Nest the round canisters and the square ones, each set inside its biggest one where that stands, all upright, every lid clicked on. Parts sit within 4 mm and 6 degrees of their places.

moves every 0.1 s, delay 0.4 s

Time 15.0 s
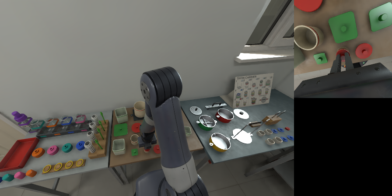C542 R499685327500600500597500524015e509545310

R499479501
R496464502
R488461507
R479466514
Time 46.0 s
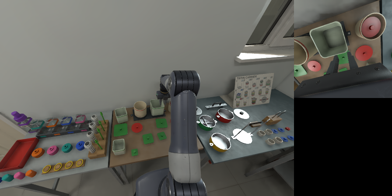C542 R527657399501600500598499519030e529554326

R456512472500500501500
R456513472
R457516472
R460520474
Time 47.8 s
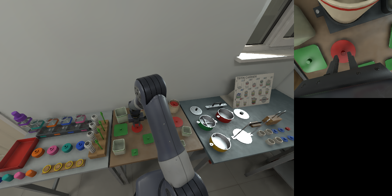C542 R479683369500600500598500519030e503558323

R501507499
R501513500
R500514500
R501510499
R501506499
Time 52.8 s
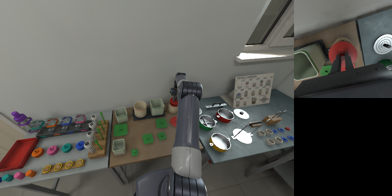C542 R561662420500600499598500519014e547576342

R500512499
R500512499
R500509499
R500507499
R500506499
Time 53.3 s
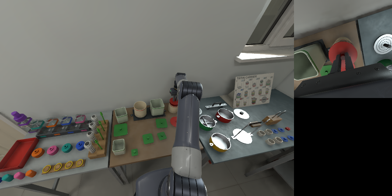C542 R561664420500600499598500519014e547577342

R500506499
R500510498
R500514498
R500518498
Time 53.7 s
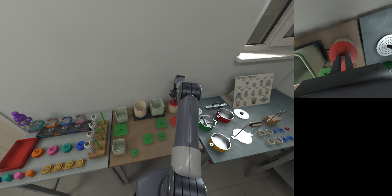C542 R561668420500600499598500519014e547578343

hold
hold
R500509498500500500500
R500498499
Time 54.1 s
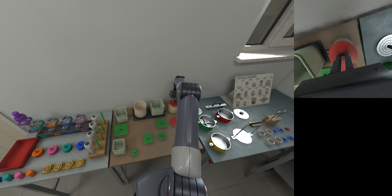C542 R561669421501600500598499519015e548579344

R500479499
R500457499
R498445498
R495445498
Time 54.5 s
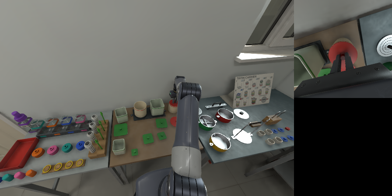C542 R561668420501600500598499519014e547578343

R484451497
R472458494
R461470491
R453482490
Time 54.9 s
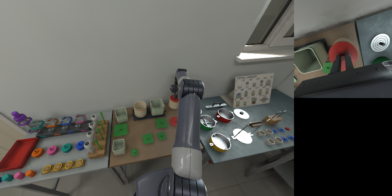C542 R560648420501600500598499519014e546570338

R448492490
R447496490
R448498489
R449498489
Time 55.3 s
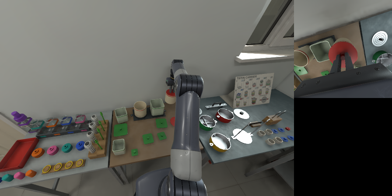C542 R544635417501600500598499519014e538562333

R449498490
R448498490
R449498490
R450498490
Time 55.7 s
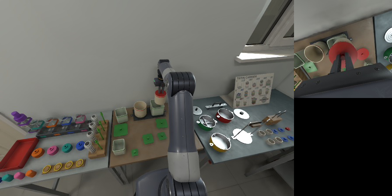C542 R521634412501600500598499518014e528558330

R453499490
R458500491
R471502494
R484504496
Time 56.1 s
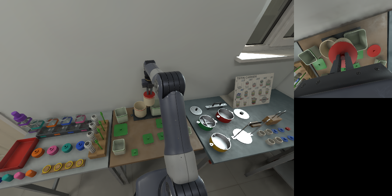C542 R498634408501600501598499518014e518557328

R495502498
hold
hold
hold
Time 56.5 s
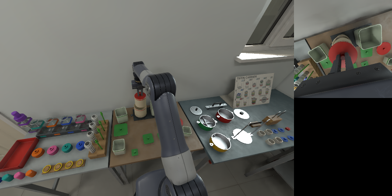C542 R485636406501600501598499518014e511559327

R501499499
hold
R502499499
R502499499
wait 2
R501504499500500500505
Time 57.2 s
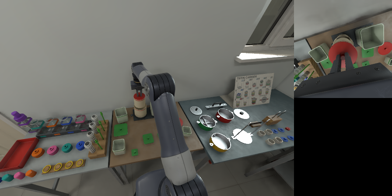C542 R484636406501600501598499519014e511559327

R501511499
R501522499
R501530499
R501535498
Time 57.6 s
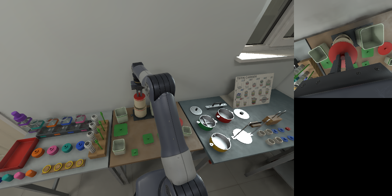C542 R485637406501600501598499519015e511559327

R501534499
R501531499
R501526499
R501520499
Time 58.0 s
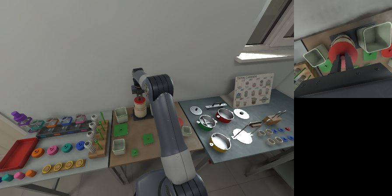C542 R485650406501600500598499519015e510562330

R501516499
R500510499
R501505499
hold
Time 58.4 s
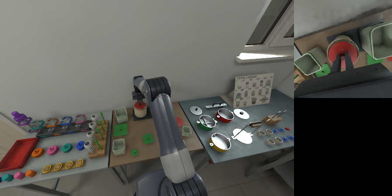C542 R485662406501600500598499519015e509567333

R501499499
hold
hold
hold
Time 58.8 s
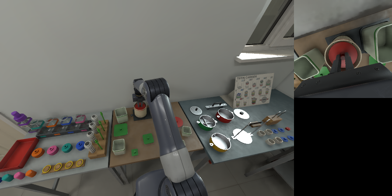C542 R485666406501600500598499519015e509568334

hold
hold
hold
R501498499500500500515
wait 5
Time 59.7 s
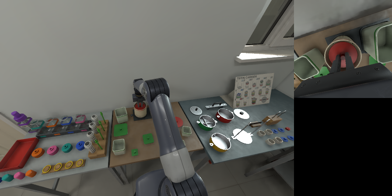C542 R485666406501600500598499519025e509568334

R500492499
R501482499
R503468499
R508460498
R523472493
R539490488
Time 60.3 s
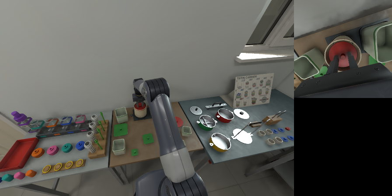C542 R484663406501600500598499519030e509567333

R547504486
R549511486
R549514486
R549514485
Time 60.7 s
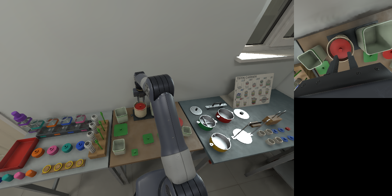C542 R492651404501600501598499519030e515559328

R549515485
R548515486
R548514486
R548514485
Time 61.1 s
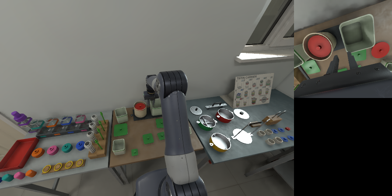C542 R512656398500600500598500519030e525554326

R548515486
R547515486
R546517486
R544521487499500500500
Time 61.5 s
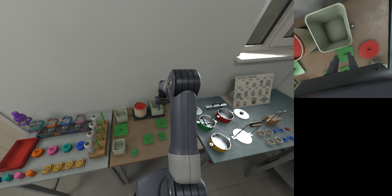C542 R534663392500600500598500519030e535553325

R534527490
R523531493
R512525495
R505516498
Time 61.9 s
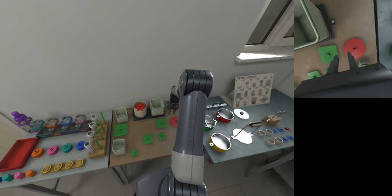C542 R554671387500600500598500519030e545555326

R501507499
hold
hold
hold
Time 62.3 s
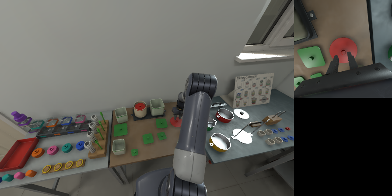C542 R563682384500600499598500519030e550561330

hold
hold
R499499500
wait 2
R500500499
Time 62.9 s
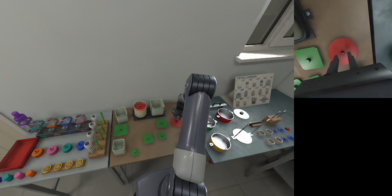C542 R563684384500600499598500519030e550561331

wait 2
R500507499
R500513499
R500514499
R500510499
R500505499
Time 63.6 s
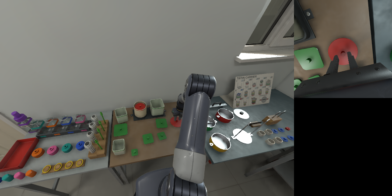C542 R563684384500600499598500519030e550562331

hold
hold
R500499499501500500477
hold
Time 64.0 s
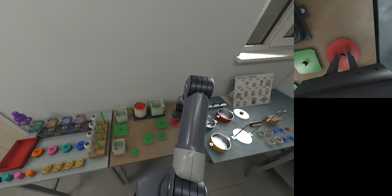C542 R563690384500600499598500519030e550565334

hold
hold
hold
hold
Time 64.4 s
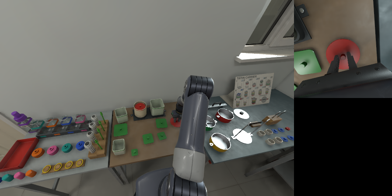C542 R563690384500600500598500519017e550565333

R500495500
R500488500
R500476499499500500500
R500462499
R497453500
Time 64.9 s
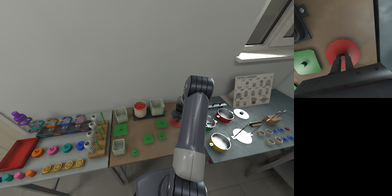C542 R563689384500600500598500519014e550564333

R491449501
R481455504
R469464508
R460475511
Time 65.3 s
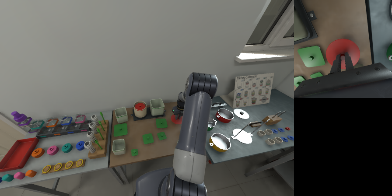C542 R562674384500600499598500519014e548556326

R454485513501500500500
R451493513
R451496513
R451497513
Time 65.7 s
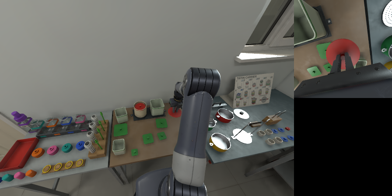C542 R550658388501600499598499519014e541549321

R450497514
R451497514
R450497513
R451497513
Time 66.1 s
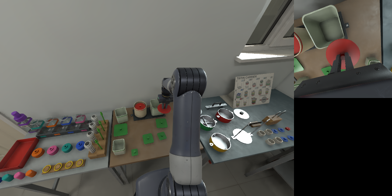C542 R528655394501600500598499519014e530551323

R452497513
R454498512
R456498511
R466500509
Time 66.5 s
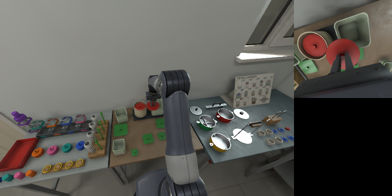C542 R506654400501600500598499519014e520556327

R479503506
R491504502
hold
hold
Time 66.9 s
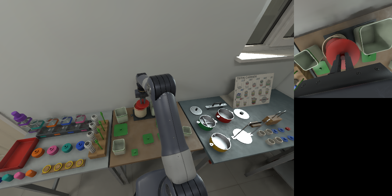C542 R487654405501600500598499519014e511563331

hold
hold
hold
R502499499
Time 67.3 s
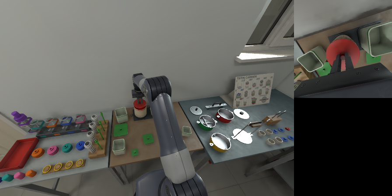C542 R484655405501600500598499519014e510564332

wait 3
R501505500
R501511500
R501512499
R501509499
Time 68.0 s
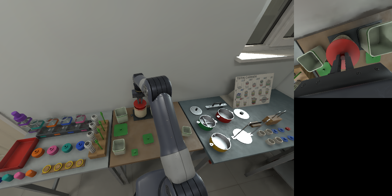C542 R485655405501600500598499519014e510564332

R501507499
R501505499
R500506499
R500508499
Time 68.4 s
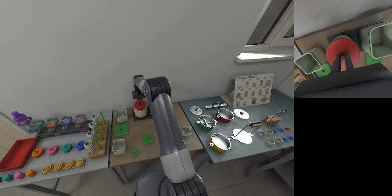C542 R485660406501600500598499519014e510566333

R500512499
R501516499
R501516499500500500500
R501513499
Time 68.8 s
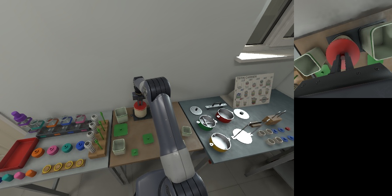C542 R485662406501600500598499519014e509567334

R501506499
R501499499
R501498499
hold
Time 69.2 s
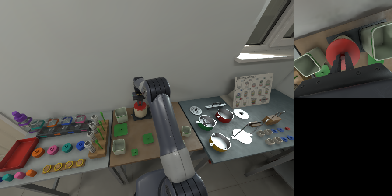C542 R485662406500600501598500519014e509567334

hold
hold
R501498499500500500515
hold
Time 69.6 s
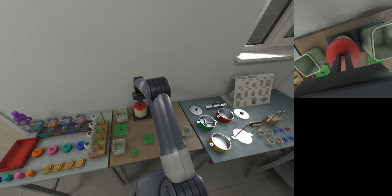C542 R485662406500600501598500519014e509566333

hold
hold
hold
R500499499
hold
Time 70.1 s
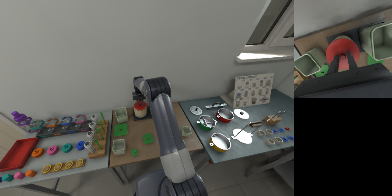C542 R485661406500600501598500519029e510566333

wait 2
R501492499
R501482499
R501469496
R500463490
R499478474
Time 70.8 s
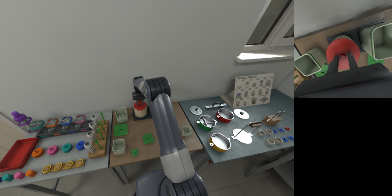C542 R485660405500600501598499519029e510566333

R498500458
R497513451
R497518451
R497520452500501500500
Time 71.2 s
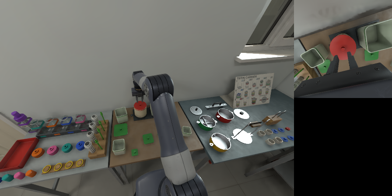C542 R484649400500600501598500519029e511558326

R497520452
R498520452
R498520452499500500500
R497519453
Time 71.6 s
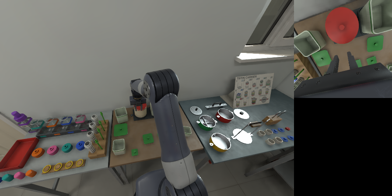C542 R483656379500600501598499518029e510549316

R497519453
R497519453
R497520453
R497520453
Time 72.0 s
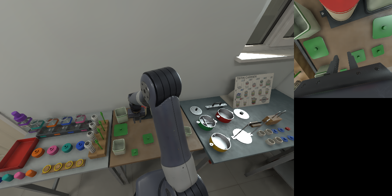C542 R481665359501600501598499518029e508544308

R497520453
R498519457
R499518463
R499514476
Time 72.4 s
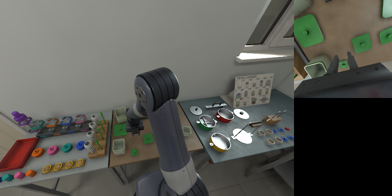C542 R480674338500600501598499518029e504543303

R500511486
hold
R501501499500501500500
hold
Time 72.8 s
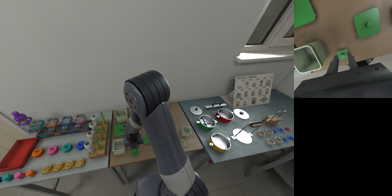C542 R478682323500600501598500518029e498544301

hold
hold
hold
R500500500
